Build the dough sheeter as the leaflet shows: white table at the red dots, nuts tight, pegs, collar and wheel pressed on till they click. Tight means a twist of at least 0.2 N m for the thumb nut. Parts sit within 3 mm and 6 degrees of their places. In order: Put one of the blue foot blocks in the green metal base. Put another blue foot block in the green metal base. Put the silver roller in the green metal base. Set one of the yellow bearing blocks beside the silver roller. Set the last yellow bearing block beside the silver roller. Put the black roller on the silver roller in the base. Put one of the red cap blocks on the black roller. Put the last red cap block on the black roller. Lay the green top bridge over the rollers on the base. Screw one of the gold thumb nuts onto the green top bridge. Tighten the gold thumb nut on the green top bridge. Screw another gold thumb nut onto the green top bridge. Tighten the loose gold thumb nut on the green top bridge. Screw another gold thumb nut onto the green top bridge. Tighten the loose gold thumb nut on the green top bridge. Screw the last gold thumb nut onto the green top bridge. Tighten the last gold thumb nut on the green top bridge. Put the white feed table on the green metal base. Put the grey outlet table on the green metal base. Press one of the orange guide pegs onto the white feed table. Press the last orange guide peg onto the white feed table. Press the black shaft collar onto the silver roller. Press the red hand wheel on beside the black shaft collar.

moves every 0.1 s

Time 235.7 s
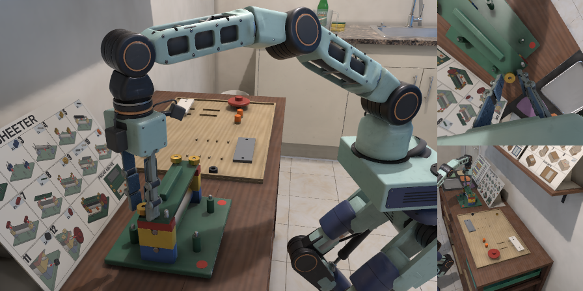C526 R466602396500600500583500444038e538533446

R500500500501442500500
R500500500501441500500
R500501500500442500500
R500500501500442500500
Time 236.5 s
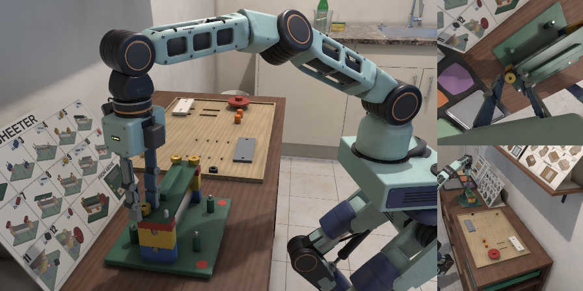C526 R466602396500600500540500592038e535536450

R500501500501448500500
R500500500500455500475
R499500500500474500500
R500501500500491500500
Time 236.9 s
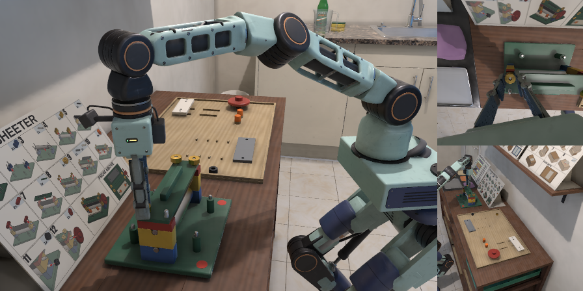C526 R466602396500600500488500599025e534537451

hold
R501501500500500500500
hold
hold
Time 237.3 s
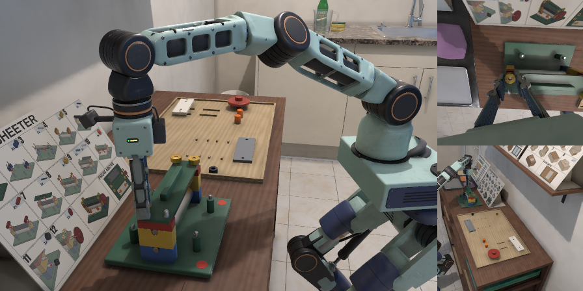C526 R466602396500600500488500599024e534537451

hold
R500500500500518500500
R500500500500538500500
R500500500500550500500
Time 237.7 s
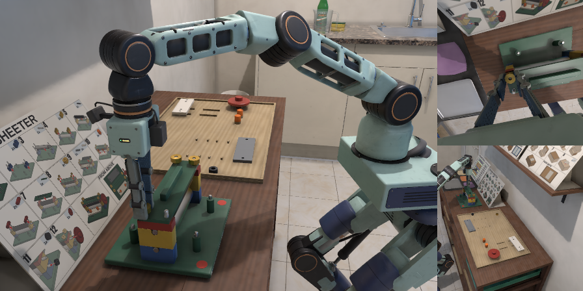C526 R466602396500600500525500597024e535536450

R500500499499556500500
R500500499499558500500
R500500499499558500500
R500500499499559500500
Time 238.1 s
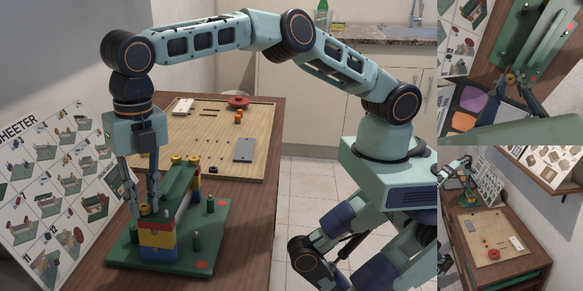C526 R466602396500600500590500545024e536535449

R500500499499559500500e502497498
R500499499499559500500
R500499499499558500500
R500499499499559500500
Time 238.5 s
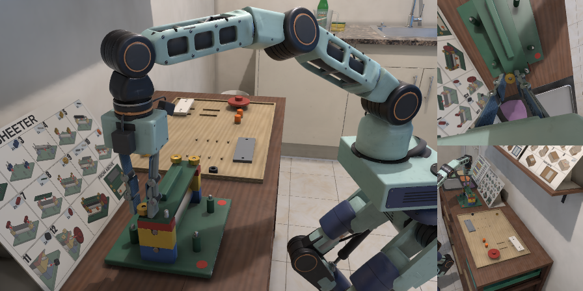C526 R466602396500600500591500459024e538533447

R499499499499559500500
R499499499500559500500
R499499499500559500500
R499499499499558500500
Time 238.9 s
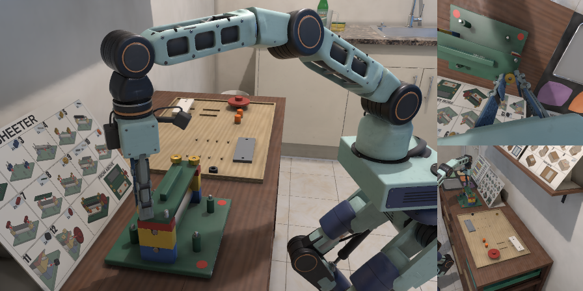C526 R466602396500600501527500404024e539533444

R499499499499559501500
R499499499499559501500
R499499499499560500500
R499499500499559500500
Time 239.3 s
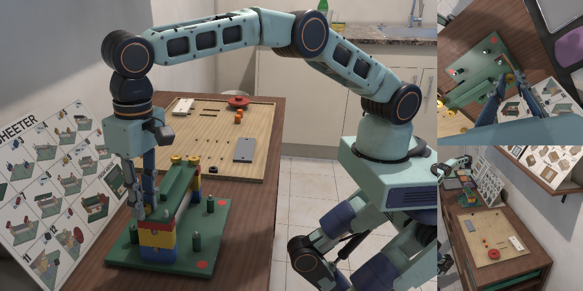C526 R466602396500600500442501418024e541532442

R499499500499559500500
R499499500500558500500e503500498
R500499500500558501500
R500499500500559501500
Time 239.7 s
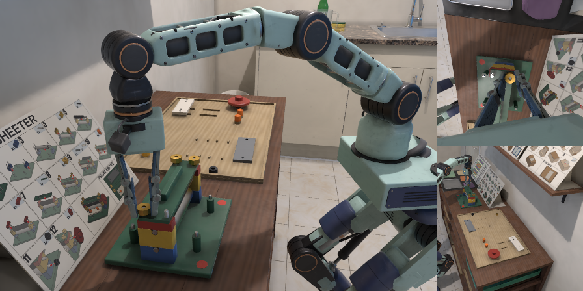C526 R466602396500600500400500492024e542532440

R500499500500558500500
R500499500499552500500
R500499500499544500515
R500499500500527500513
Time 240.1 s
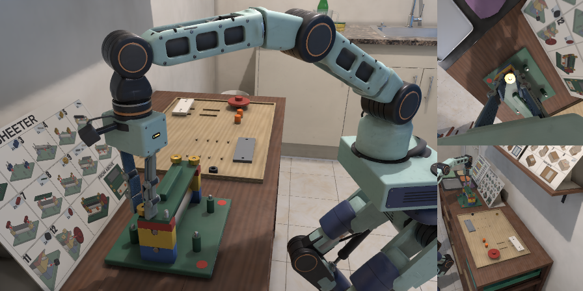C526 R466602396500600500419500559026e543532438

hold
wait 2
R500500500
hold
hold
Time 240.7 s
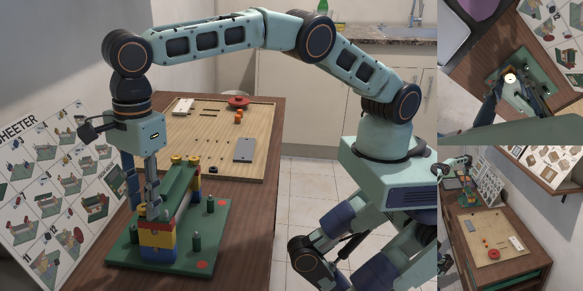C526 R466602396501600500421500562037e543532437

R500500500500483500500
R500501500500465500500
R500500500500454501500
R500500500500448501500
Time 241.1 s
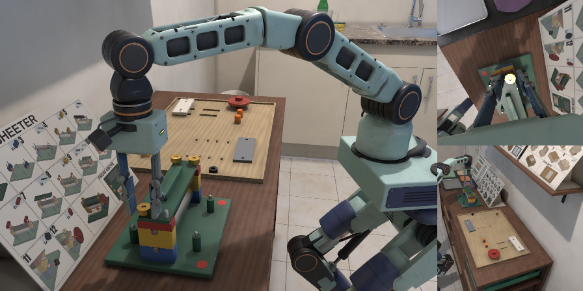C526 R466602395500600500401500513037e543532439

R500500501501445500500
R499501500501445500500
R500500499500445500500
R500499501500445500500
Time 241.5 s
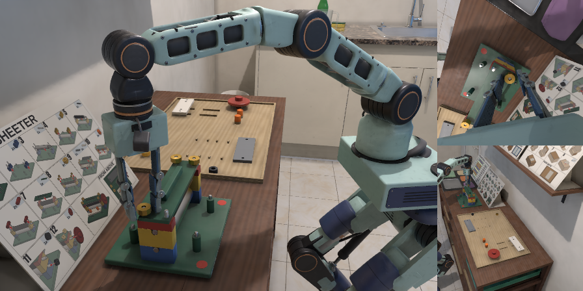C526 R466602396500600500423500436037e542532441

R500500501501446500500
R500501500501446500500
R500500500500445500500e495502508
R500500500500445500500
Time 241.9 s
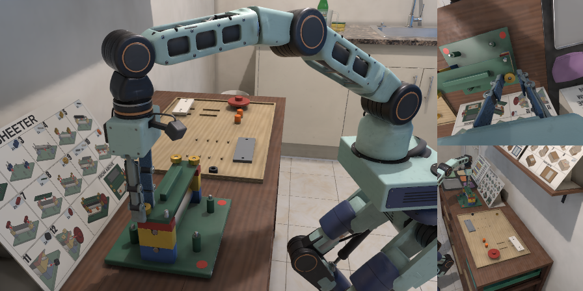C526 R466602396500600500494500400037e540532443

R500500500500445500500
R500500500501446500500
R500500501501446500500
R500500500500445500500
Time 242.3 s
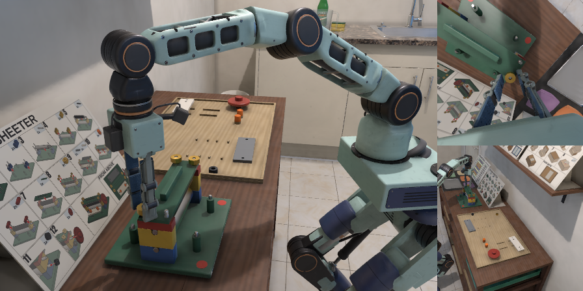C526 R466602396500600500568500427037e539533445

R500500499500445500500
R500500500500445500500
R500500500501446500500
R500500500501446500500
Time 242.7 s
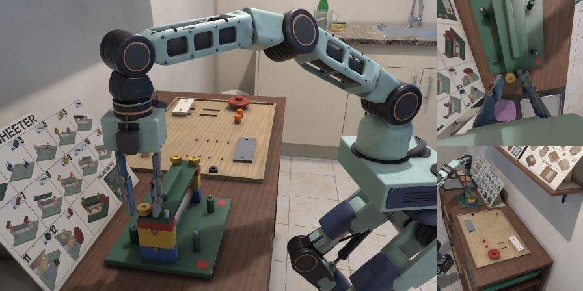C526 R466602396500600500600500500037e537534447

R500501500500445500500
R500500500500446500500
R500500500500452501500e496501507
R500500499500459500475
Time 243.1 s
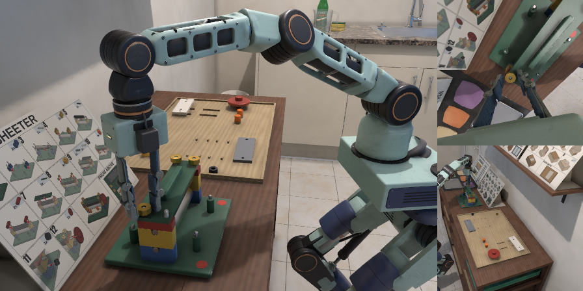C526 R466602396500600500572500569037e536535449

R500501501500476500500
R500501500500491500500
hold
hold
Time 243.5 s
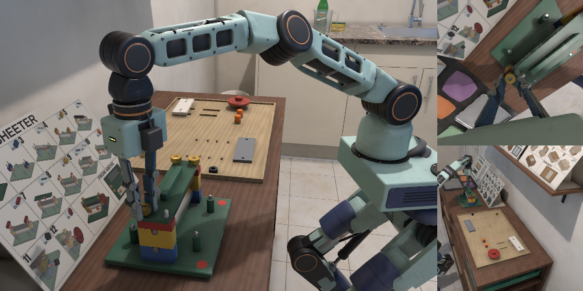C526 R466602396500600500561500579024e535536450

R500499499
hold
hold
R500499499500511500500
R500499499500524500500
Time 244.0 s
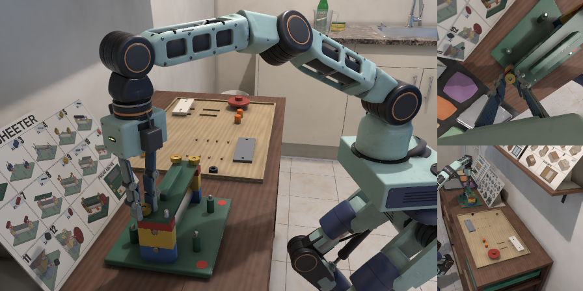C526 R466602396500600500566500575024e535536450

R500499499500538500500
R500499499500549500500
R500499499499555500500
R500499499499556500500
